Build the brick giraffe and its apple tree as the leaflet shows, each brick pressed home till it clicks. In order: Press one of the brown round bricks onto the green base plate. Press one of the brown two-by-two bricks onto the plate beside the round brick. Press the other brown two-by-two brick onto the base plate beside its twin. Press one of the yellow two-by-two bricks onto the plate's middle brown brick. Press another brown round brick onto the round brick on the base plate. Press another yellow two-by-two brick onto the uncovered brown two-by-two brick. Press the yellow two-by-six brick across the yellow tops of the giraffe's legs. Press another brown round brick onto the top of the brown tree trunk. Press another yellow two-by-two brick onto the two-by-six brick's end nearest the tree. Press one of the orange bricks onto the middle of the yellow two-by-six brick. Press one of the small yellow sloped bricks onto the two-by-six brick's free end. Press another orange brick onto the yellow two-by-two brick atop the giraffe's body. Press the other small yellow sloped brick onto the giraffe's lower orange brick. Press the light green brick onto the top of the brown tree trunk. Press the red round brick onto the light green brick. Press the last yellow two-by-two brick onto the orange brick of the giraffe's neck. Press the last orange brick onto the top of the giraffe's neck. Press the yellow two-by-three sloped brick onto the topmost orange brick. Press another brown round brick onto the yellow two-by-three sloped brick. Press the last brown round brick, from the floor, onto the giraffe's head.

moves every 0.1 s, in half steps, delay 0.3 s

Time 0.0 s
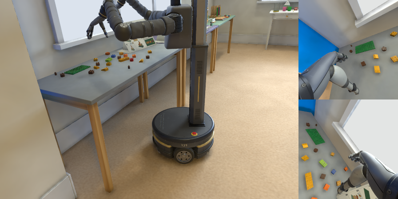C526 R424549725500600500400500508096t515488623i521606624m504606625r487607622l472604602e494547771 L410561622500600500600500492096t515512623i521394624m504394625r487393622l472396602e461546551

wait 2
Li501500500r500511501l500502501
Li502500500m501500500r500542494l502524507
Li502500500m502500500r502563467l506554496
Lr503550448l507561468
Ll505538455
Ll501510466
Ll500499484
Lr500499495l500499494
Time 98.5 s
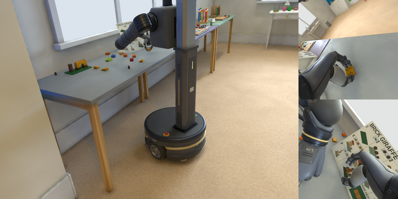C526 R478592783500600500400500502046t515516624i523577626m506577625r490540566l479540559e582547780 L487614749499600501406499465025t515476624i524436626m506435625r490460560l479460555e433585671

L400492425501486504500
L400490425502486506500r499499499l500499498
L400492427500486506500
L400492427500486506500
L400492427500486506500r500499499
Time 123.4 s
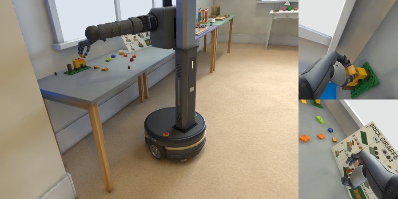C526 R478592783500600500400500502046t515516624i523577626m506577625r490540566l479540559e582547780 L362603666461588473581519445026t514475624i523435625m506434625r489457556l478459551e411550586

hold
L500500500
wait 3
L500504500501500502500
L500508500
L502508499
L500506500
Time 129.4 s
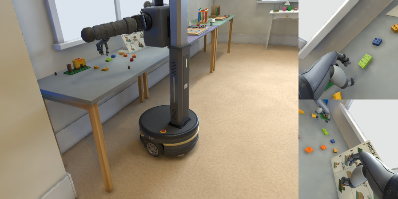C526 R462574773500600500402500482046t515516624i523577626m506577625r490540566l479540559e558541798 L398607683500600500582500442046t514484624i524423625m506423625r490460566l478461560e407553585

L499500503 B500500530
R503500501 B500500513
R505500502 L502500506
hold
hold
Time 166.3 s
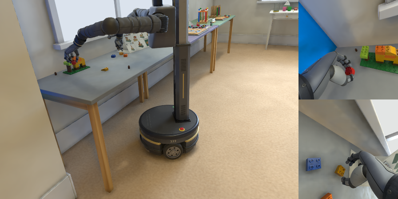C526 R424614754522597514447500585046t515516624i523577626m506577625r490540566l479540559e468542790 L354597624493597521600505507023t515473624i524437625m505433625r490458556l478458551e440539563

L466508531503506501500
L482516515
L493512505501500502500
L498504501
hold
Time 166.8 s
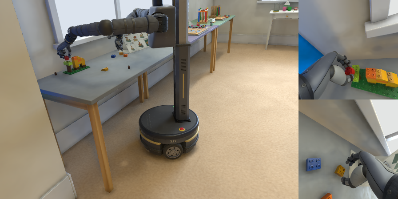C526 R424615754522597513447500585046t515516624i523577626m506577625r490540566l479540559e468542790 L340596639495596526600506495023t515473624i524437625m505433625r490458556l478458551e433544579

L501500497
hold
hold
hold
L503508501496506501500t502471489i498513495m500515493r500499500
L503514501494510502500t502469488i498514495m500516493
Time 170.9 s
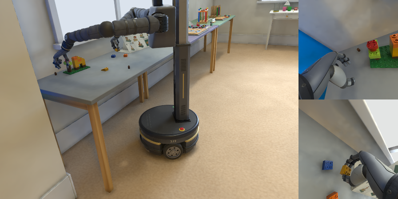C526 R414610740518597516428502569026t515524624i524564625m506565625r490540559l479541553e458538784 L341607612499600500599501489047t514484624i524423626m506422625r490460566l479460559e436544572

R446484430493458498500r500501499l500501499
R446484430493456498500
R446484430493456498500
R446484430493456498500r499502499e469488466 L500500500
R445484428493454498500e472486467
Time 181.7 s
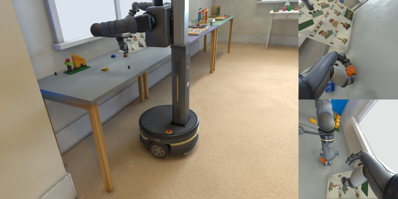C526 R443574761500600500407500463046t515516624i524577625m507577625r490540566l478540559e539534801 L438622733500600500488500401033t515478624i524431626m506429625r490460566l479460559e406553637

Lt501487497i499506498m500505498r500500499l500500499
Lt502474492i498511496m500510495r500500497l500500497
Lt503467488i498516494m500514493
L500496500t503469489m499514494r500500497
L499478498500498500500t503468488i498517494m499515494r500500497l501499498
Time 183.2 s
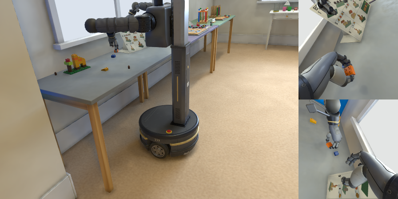C526 R443574761500600500407500463046t515516624i524577625m507577625r490540566l478540559e539534801 L415606713505600497513496401026t515475624i524435625m506433625r490459557l478459552e403542611

L409474421495466491500e516486437
L409474421497466491500r499499499e518492441
L409472421497466492500e519492445
L409472421497466492500e517494456
L411474421497468492500e515492465
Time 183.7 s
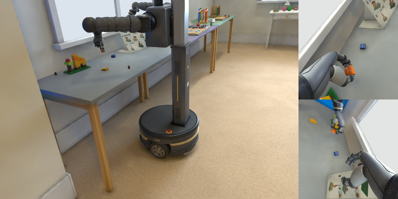C526 R443574761500600500407500463046t515516624i524577625m507577625r490540566l478540559e539534801 L391599692514599496543490410025t515475624i524435625m506433625r490458556l478458551e407538591

Re502494499 L411474421497470492500
L411474421497470492500
L414474424500474494500
L421478430501478496500
L431482441499482496500
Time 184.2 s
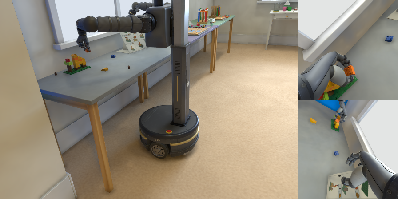C526 R443574761500600500407500463046t515516624i524577625m507577625r490540566l478540559e539533800 L367591670522597500567485428025t515475624i524435625m506433625r490457556l478458551e411536582

L446490453499488496500
L467504471499492498500
L485514486
L494512496
L499504498
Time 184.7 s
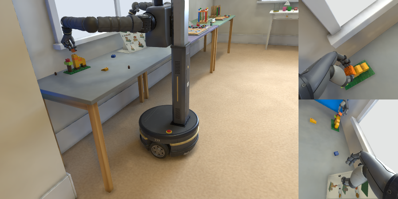C526 R443574761500600500407500463046t515516624i524577625m507577625r490540566l478540559e539533800 L348587654527596504578481440025t515475624i524435625m506433625r490457556l478458551e411537581

hold
hold
L500500500
Lt505468488r500499500
hold
hold
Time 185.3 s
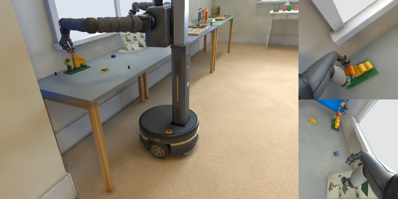C526 R443574761500600500407500463046t515516624i524577625m507577625r490540566l478540559e539533800 L347589653526596504579481441025t515475624i524435625m506433625r490457556l478458551e411538581

L501504510498492501500
L501508516496484501500
L502508512
L501508504498496501500
L505504496
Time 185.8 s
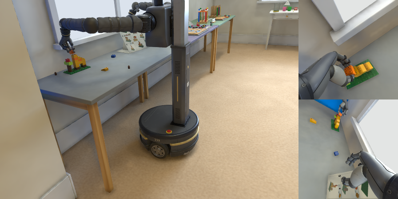C526 R443574761500600500407500463046t515516624i524577625m507577625r490540566l478540559e539533800 L347590655526596505582481446025t516475624i524435625m506434625r490457556l478458551e411538582

L509500495
L508500499
L508500506501500502500
L509502507497500516500
L510508505494500532500e514490474
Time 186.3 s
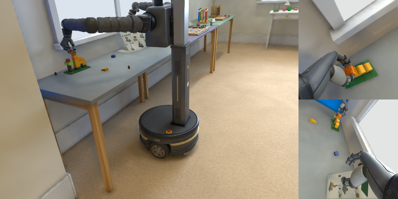C526 R443574761500600500407500463046t515516624i524577625m507577625r490540566l478540559e539533800 L349591655525597504583481448025t516475624i524435625m506434625r490457556l478458551e411538581

L509520501493500536500
L506534500495500529500
L503532501497500516500
L500528500498500505500t503468488i497516495
hold
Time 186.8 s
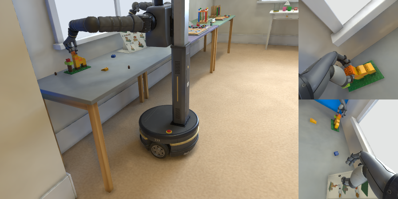C526 R444574761499600500407500463046t515516624i524577625m507577625r490540566l478540559e539533800 L350593656501600501585499448025t515475624i524436625m506434624r490457556l478458551e414537576

hold
L500512500499500498500t503475492i498512496m500511496
L501500502500500500500t501491498i500504499m500504499
L501498502t500501500i500499500m500499500
L501494502t500502500i500498500m500498500
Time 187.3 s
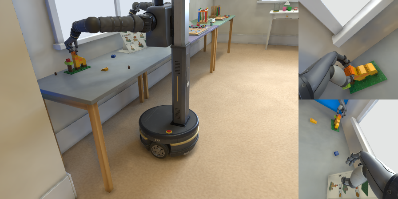C526 R444574761499600500407500463046t515516624i524577625m507577625r490540566l478540559e539533800 L350593656498600500586502448026t515475624i524435625m506434624r490457556l478458551e415537575

L500476500t500503500i500497500m500497500
L504460505503502501500t500504500i500496500m500497500
L525472536500516500500t500508500i500491500m500492500r500502503l500501501
L549498568500536500500t500505500i500492500r500501503l501502505e487494524
L568520586500552500500m500495500r500502506l500501504e485498529
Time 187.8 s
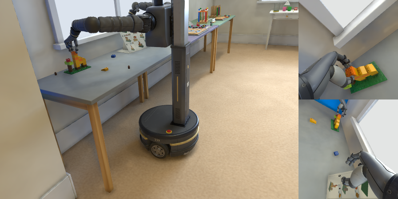C526 R443574761500600500407500463046t515516624i524577625m507577625r490540566l478540559e539533800 L350588657497600501585503448034t514479624i524431625m506430625r490457556l478458551e415536575

L579532583499560498500i500498500r500501504l500501503
L590538545499566498500t501499500i500499500l500500502
L596542503500570500500m500499500r500500502
L593540462500570500500r500500502l501500502
L586536436499570498500r500500502
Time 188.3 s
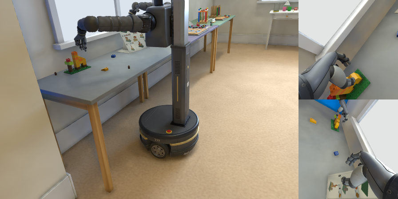C526 R443574761500600500407500463046t515516624i524577625m507577625r490540566l478540559e539533800 L369593675499600501551501414046t515484624i524423625m506423625r490459562l478460556e412537580

L579532422499570498500r500500502l500500502
L576532414499570498500r500500502l500500502e543518441
L575532411499566498500e543510447
L575532411499562498500
L564536423499550498500
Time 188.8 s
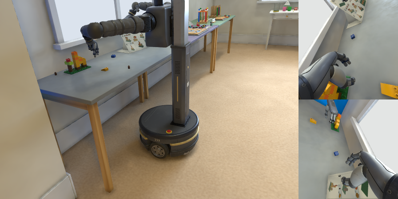C526 R443574761500600500407500463046t515516624i524577625m507577625r490540566l478540559e539533800 L392603659499600501488501401046t515483624i524423625m506423625r490459565l478460559e422544565

L549538441497536499500
L529538462497524499500
L511534483499514498500
L502522495
hold
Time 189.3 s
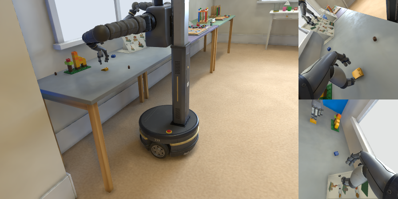C526 R443574761500600500407500463046t515516624i524577625m507577625r490540566l478540559e539533800 L407612642499600501449500414046t515483624i524423625m506423625r490459566l478461559e430547556

L499500498498500501500
hold
hold
L502518499t500496500i500504500m500504500
L504536499499498498500i500505500
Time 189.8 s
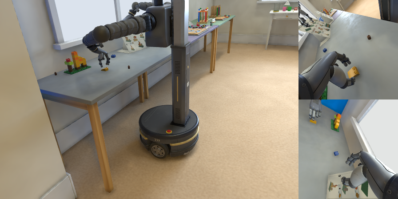C526 R443574761500600500407500463046t515516624i524577625m507577625r490540566l478540559e539533800 L408615641500600500447500415046t515483624i524423625m506423625r490459566l478461559e430548556

L504538499t500496500i500505500m500504500
L500526500t500497500i500505500m500504500
L500514500t500497500i500505500m500504500
Lt500497500i500505500m500504500
Lt500497500i500505500m500504500
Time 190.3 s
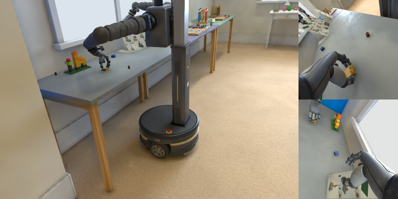C526 R443574761500600500407500463046t515516624i524577625m507577625r490540566l478540559e539533800 L408622641501600500447500415036t515479624i524429625m506428625r490459566l478461559e429549557

Lt500497500i500505500m500504500
Lt500501500i500499500m500504500
Lt500496499i499503499m500502499
Lt501482496i498509497m499506497r500500498l501500498
L500496500t502470491i498515496m499511495r500500497
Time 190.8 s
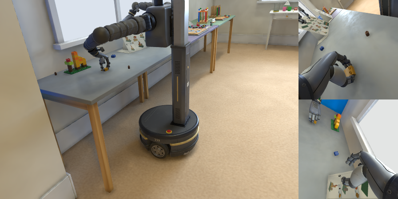C526 R443574761500600500407500463046t515516624i524577625m507577625r490540566l478540559e539533800 L408623641500600500447500415029t515478624i524434626m506433625r490459566l478460559e429550557

L499478503500496500500t503468489i498516495m499513495l501500497
L493456509501490502500i498517495m500514495r500500497
L474442530499478504500t503469489r500500497l501500498
L454440556498464505500i498518494m500515494l501500498e476482521
L436446577496450508500m499515494r500500497l500500498e459478540
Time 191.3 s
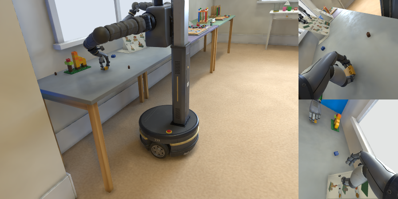C526 R443574761500600500407500463046t515516624i524577625m507577625r490540566l478540559e539533800 L407618642500600500450500413026t515475624i524435625m506433625r490459563l479460557e430549556

L425454589494442508500
L424456592493436509500i497517494r500499497l500500498
L421456591491432510500
L419456583491432510500
L412452569490432508500r500499498l500499499e455458590
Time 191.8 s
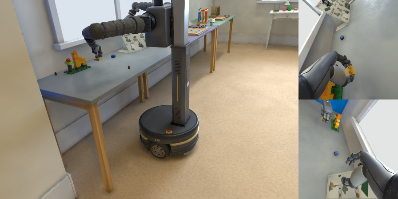C526 R443574761500600500407500463046t515516624i524577625m507577625r490540566l478540559e539534800 L390604661495600494495493400026t515475624i524435626m506434625r490459559l479460554e419543568

L403448538489430506500e468452579
L399444501487432506500
L407448458489438504500r499499499l500499499
L422456428490444501500
L437468422492456501500
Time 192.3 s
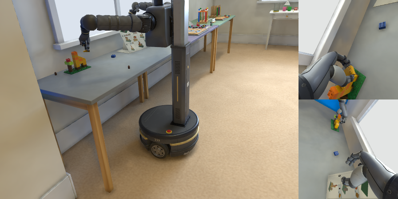C526 R443574761500600500407500463046t515516624i524577625m507577625r490540566l478540559e539533800 L365590675497598480556485418026t515475624i524435626m506434625r490458556l478459552e409533589

L452480436494468500500
L471498459496482501500
L485512480496492501500
L495512491
hold
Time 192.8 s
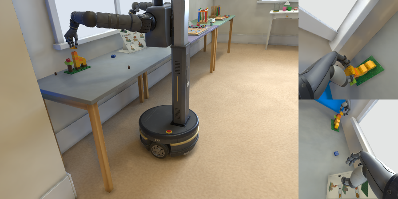C526 R443574761500600500407500463046t515516624i524577625m507577625r490540566l478540559e539533800 L350583658505597475581481445026t515475624i523435626m506434625r489457556l478459551e410530588

L500502500500500500500
L500500500
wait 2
L502504506501494502500e499492504
L503510509501490502500
L503510508
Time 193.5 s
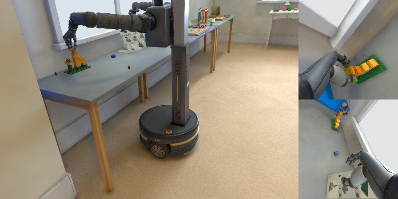C526 R443574761500600500407500463046t515516624i524577625m507577625r490540566l478540559e539533800 L349584657505596474582481446026t515475624i523435626m506434625r489457556l478459551e409531588

L501508504
L506504498
L508500493
L503500490
L497500491503500501500
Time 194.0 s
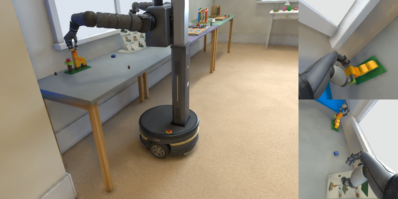C526 R443574761500600500407500463046t515516624i524577625m507577625r490540566l478540559e539533800 L350586658506596474585482450026t515475624i523435625m506434625r489457556l478459551e409530589

L496502489516500503500
L500506487529500505500t504469489
L502522489534500507500
L499536492532500506500
L499534496520500502500
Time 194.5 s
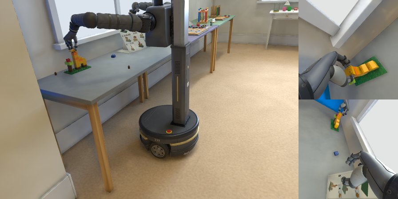C526 R443574761500600500407500463046t515516624i524577625m507577625r490540566l478540559e539533800 L350587656503599485585489448026t515475624i523435625m506434625r489457556l478459551e412533582

hold
hold
hold
R496502501 L501514502499500498500t503475492i499512496m500510496
L501500504500500500500t501491498i500504499m500504499
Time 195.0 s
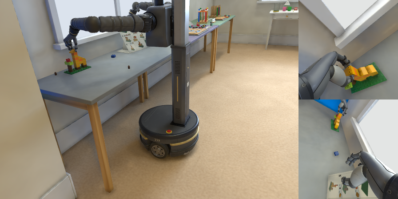C526 R444574761499600500407499463046t515516624i524577625m507577625r490540566l478540559e539533800 L350588656500600501585501447025t514476624i523436625m506435624r489457556l478459551e415536575

L501498504t500501500i500499500m500499500
R497498499 L502496499t500502500i499498500m500498500
L502478499t500503500i499497500m500497500
L497462497501498502500t500504500i500496500m500497500
L472476480500486500500t500507500i500490500m500492500r500501504l500500503e499486504
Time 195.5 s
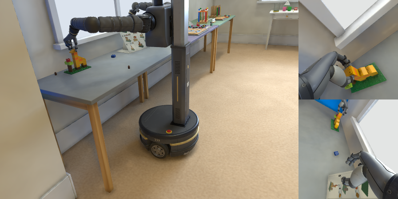C526 R443574761500600500407500463046t515516624i524577625m507577625r490540566l478540559e539533800 L350587656500600501585501447030t514478624i524434625m506432625r489457556l478459551e415536575

L446502460500470500500t501505500l500501503e496492508
L432524451500460500500t501502500i500494500m500494500r500502507l501502506
L432534450500454500500r500500504l501501503
L434536451500450500500r500500503l500500503
L437534454498448501500r500500502l500500502
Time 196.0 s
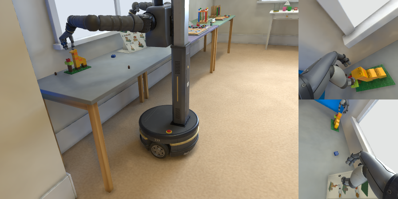C526 R443574761500600500407500463046t515516624i524577625m507577625r490540566l478540559e539533800 L341585649499600502594501465046t515484624i523423625m506424625r490459560l478460555e414535576

L437534454498448501500r500500502
L438538456498450501500r500500502e478506548
L446552460498450501500l501500501
L452562466500450500500r500501501
L469572477500456500500
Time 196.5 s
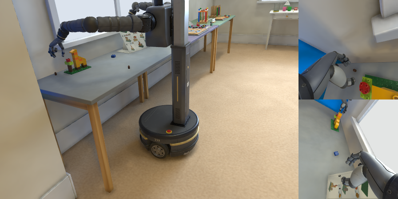C526 R443574761500600500407500463046t515516624i524577625m507577625r490540566l478540559e539533800 L323595636500600501599500512046t515484624i523423625m506423625r490459565l478460558e409537586

L483572487498466501500r500501501l500501501
L492558494498478501500
L497540499500488500500
L500520500500494500500
hold
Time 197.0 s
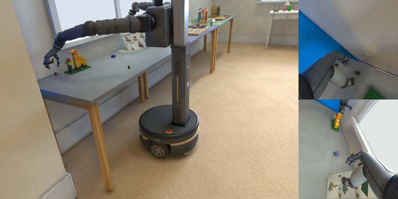C526 R443574761500600500407500463046t515516624i524577625m507577625r490540566l478540559e539533800 L315612630500600500589500546046t515484624i523423625m506423625r490460566l478461560e405546599

hold
L503512509t500496500i500504500m500503500
L504526518498502501500t500495500i500505500m500504500
L503536514i500505500m500504500
L501536504t500496500i500505500m500504500e496512514
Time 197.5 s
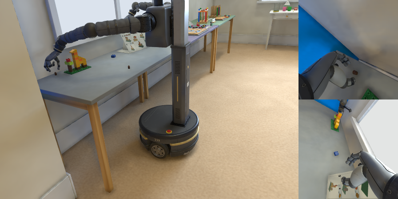C526 R443574761500600500407500463046t515516624i524577625m507577625r490540566l478540559e539533800 L316616631500600500588500548045t515483624i523424625m506423625r490460566l478461560e405548601

L500522500t500497500i500505500m500504500
Lt500497500i500505500m500504500
Lt500497500i500505500m500504500
Lt500496500i500505500m500504500
L500500500t500496500i500505500m500504500
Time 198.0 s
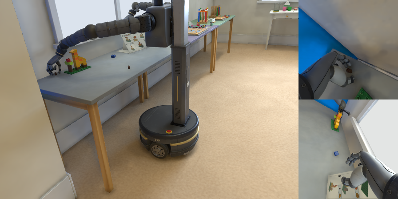C526 R443574761500600500407500463046t515516624i524577625m507577625r490540566l478540559e539533800 L316623632500600500588500548031t515477624i523432625m506430625r490460566l478461560e404550604

Lt500496500i500505500m500504500
Lt500496500i500505500m500504500
Lt500496500i500505500m500504500
Lt500496500i500505500m500504500
Lt499496500i500505500m500504500
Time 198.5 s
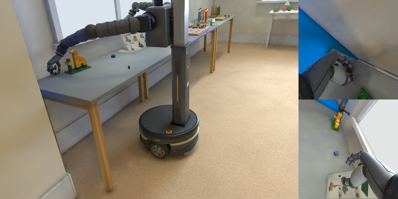C526 R443574761500600500407500463046t515516624i524577625m507577625r490540566l478540559e539533801 L316623632500600500588500548018t515472624i523440626m506436625r490460566l478461560e404550603

Lt499496500i500506500m500504500
Lt500496500i500505500m500504500
Lt500496499i500502499m500501499r500500499l501500499
L502498499t501488496i499505497m499505497r500500497l501499498
L501480497t502480492i498507495m499509495l501500497
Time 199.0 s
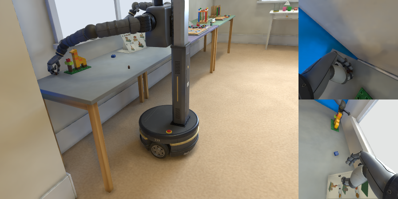C526 R443574761500600500407500463046t515516624i524577625m507577625r490540566l478540559e539533800 L316623633500600500588500548008t515467625i524447626m506441626r490460566l478461560e404550604

L506458494t502481492i498507496r500500497l501500497
L524446479497502499500t501485495i499505499m500510496r500500497l501500497
L544444462497504499500t500490497i499503500m500510496r500500497
L558454448495504498500t500489497i499504499r500500497l500500498
L565464444495504498500t500486495m500512495r500499497l500500498e534470414
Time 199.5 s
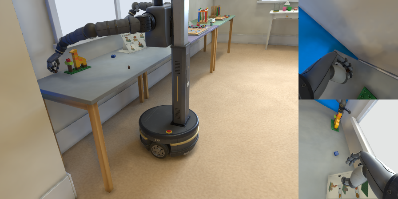C526 R443574761500600500407500463046t515516624i524577625m507577625r490540566l478540559e539533800 L318615631500600499588501547003t516463623i523450624m506440625r490460562l479461556e405546598

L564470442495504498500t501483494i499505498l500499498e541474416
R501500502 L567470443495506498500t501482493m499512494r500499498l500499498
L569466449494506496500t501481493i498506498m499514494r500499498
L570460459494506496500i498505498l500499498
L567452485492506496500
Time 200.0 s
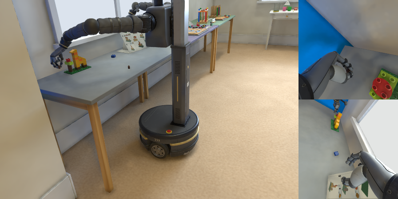C526 R443574761500600500407500463046t515516624i524577625m507577625r490540566l478540559e539534800 L335605616501600494590502543003t516464624i523451624m507440625r490459558l479460553e415539574

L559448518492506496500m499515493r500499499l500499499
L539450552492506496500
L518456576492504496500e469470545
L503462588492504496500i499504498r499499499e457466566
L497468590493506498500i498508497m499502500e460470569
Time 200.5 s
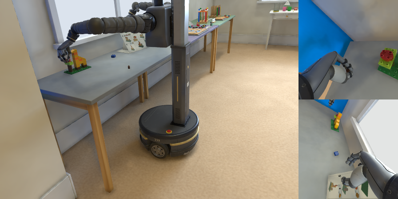C526 R444574761500600500407500463046t515516624i524577625m507577625r490540566l478540559e539534800 L352592615502599488593502538003t516463624i523452624m507440626r490458556l478459551e422536565

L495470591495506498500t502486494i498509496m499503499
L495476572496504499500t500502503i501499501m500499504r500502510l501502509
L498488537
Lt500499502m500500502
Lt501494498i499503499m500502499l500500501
